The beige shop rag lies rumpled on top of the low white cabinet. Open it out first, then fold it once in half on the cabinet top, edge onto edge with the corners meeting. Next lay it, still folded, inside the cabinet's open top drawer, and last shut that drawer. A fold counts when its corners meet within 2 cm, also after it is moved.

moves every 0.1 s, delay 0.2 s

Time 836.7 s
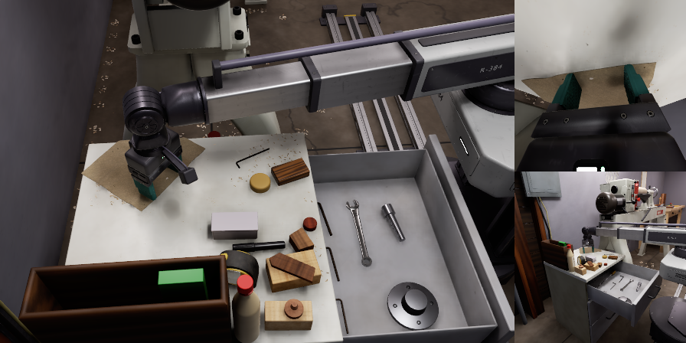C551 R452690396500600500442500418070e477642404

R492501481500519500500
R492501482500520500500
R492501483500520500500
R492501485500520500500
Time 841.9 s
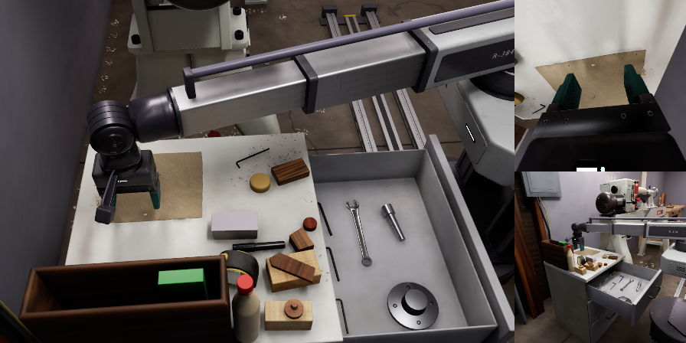C551 R444681378500600500400500492070e468632387

hold
hold
hold
hold
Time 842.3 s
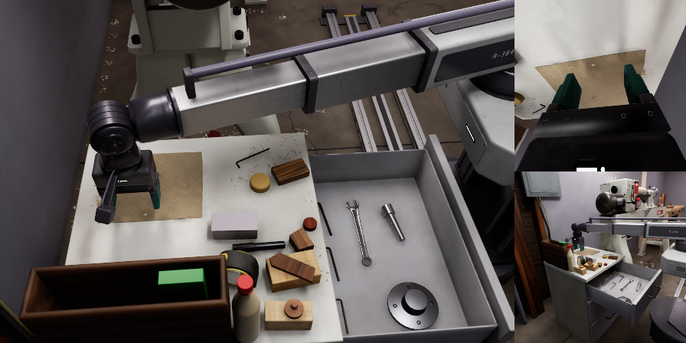C551 R444681378500600500400500492070e468632387

hold
hold
hold
hold
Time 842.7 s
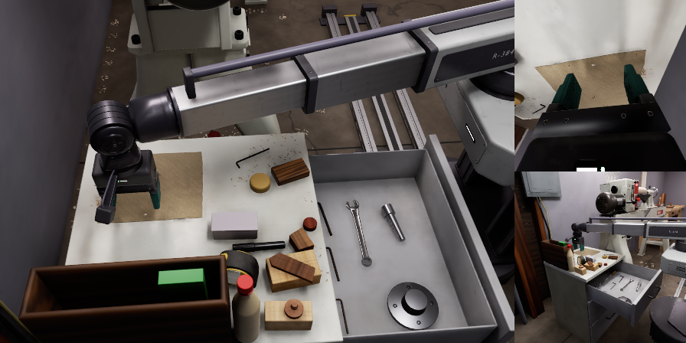C551 R444681378500600500400500492070e468632387

hold
hold
hold
hold
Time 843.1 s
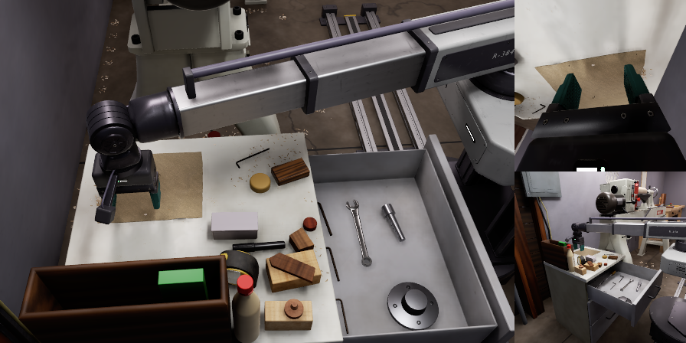C551 R444681378500600500400500492070e468632387

hold
hold
hold
hold
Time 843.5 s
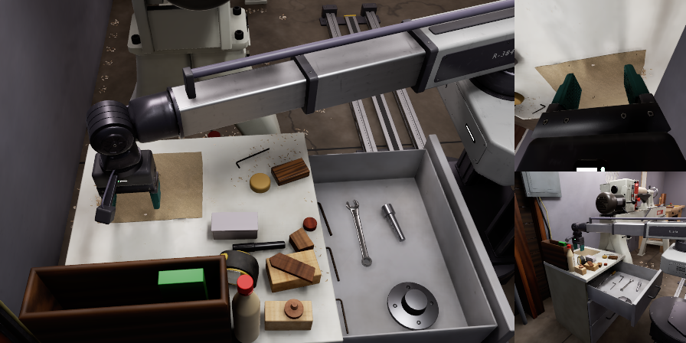C551 R444681378500600500400500492070e468632387

hold
hold
hold
hold
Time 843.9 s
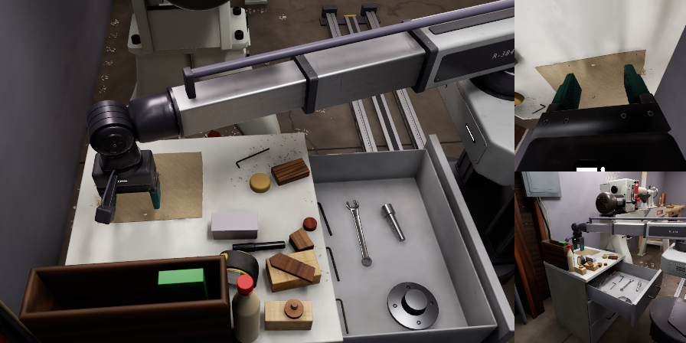C551 R444681378500600500400500492070e468632387

hold
hold
hold
hold
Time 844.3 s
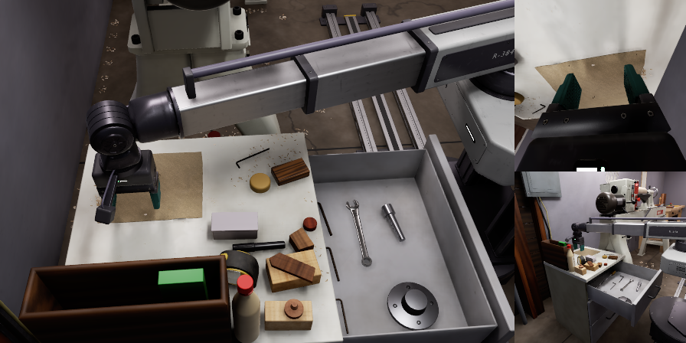C551 R444681378500600500400500492070e468632387

hold
hold
hold
hold
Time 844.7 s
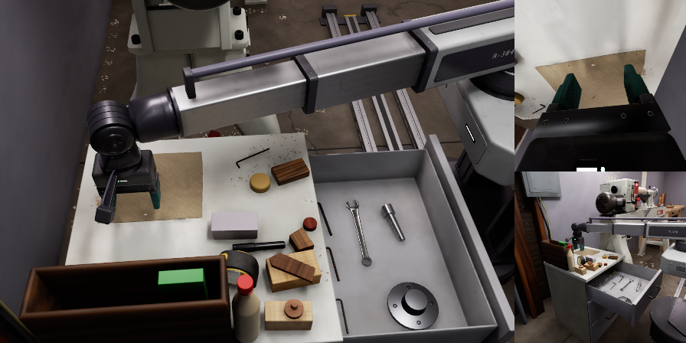C551 R444681378500600500400500492070e468632387

hold
hold
hold
hold
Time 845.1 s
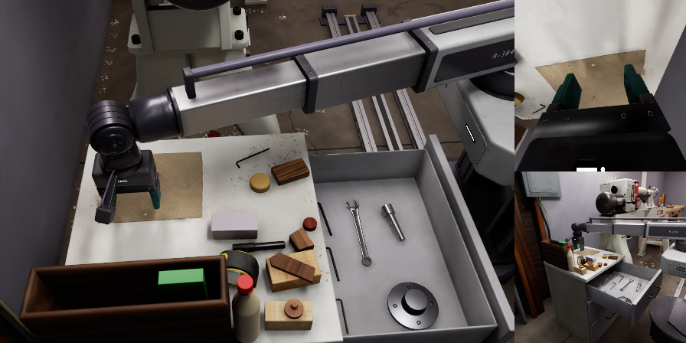C551 R444681378500600500400500492070e468632387

hold
hold
hold
hold
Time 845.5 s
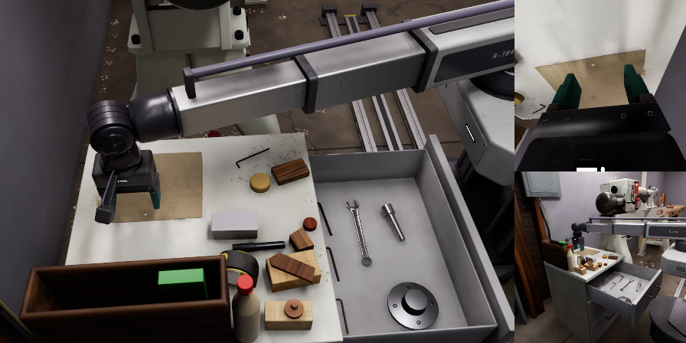C551 R444681378500600500400500492070e468632387

hold
hold
hold
B500497500
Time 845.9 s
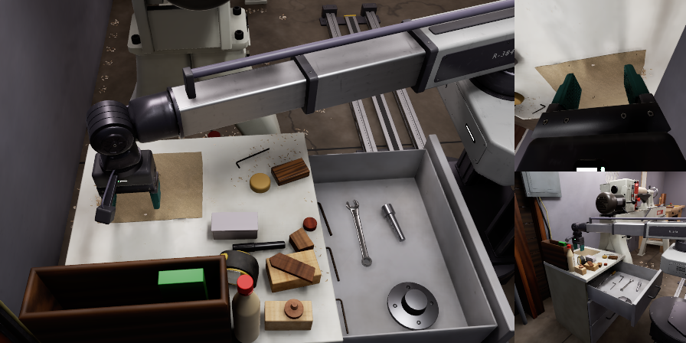C551 R444681378500600500400500492070e468632387

B500486500
B500472500
B500461499
B500461499
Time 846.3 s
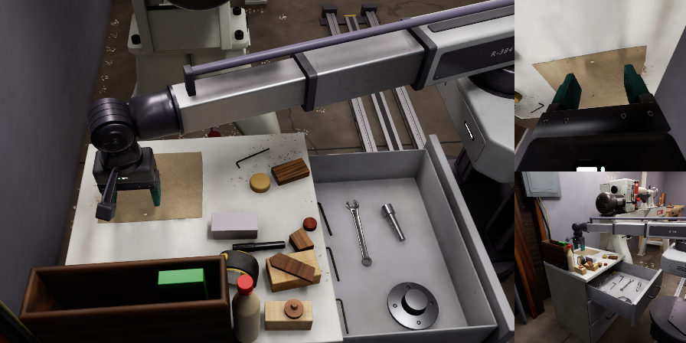C551 R444681381500600500400500492070e468632389

B500473500
hold
hold
hold
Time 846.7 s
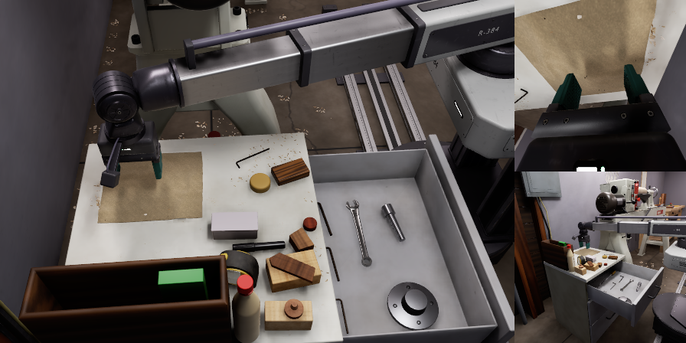C551 R443681396500600499400500492070e467632404

hold
hold
hold
hold
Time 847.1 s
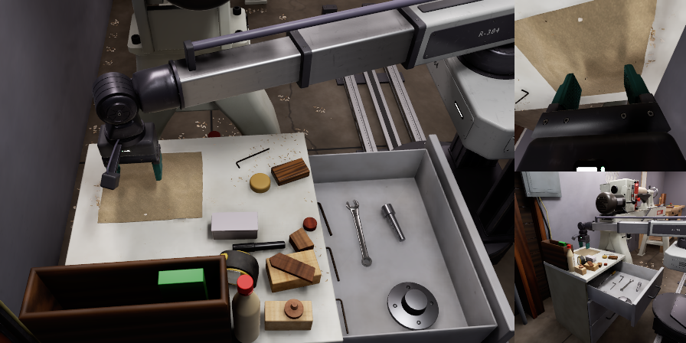C551 R443681395500600500400500492070e467632403

hold
hold
R486500499500501500460
R473500497500501500460
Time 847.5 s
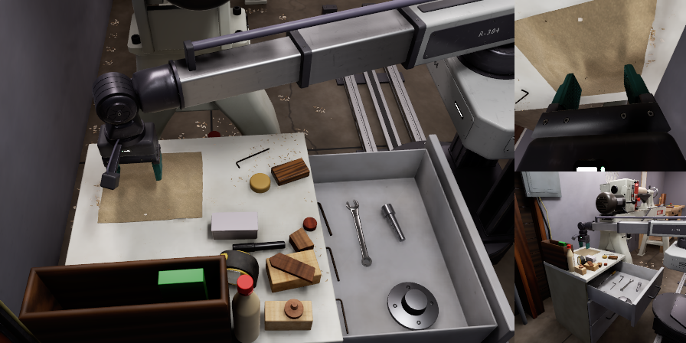C551 R443681395500600500400500492070e467632403

R464500497500501500460
R466500497500501500500
R478500498
R491500499500500501460
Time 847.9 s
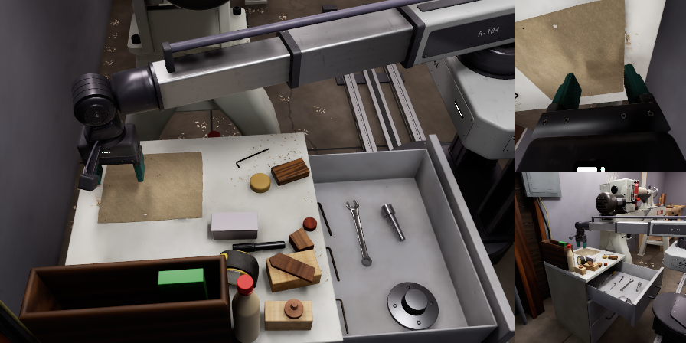C551 R433681394500600500400500494069e458632402

R500500500500500501468
hold
hold
hold
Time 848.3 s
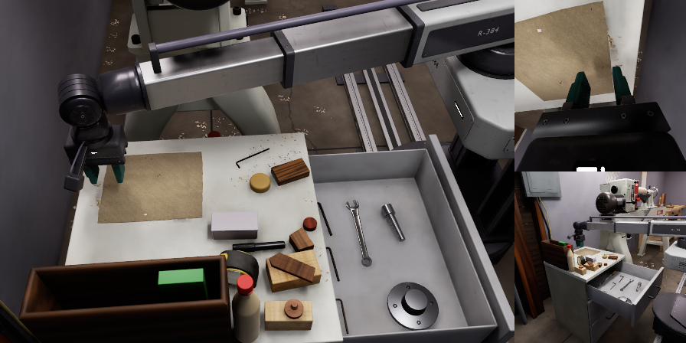C551 R429681394500600500400500494034e453632402

hold
hold
hold
hold
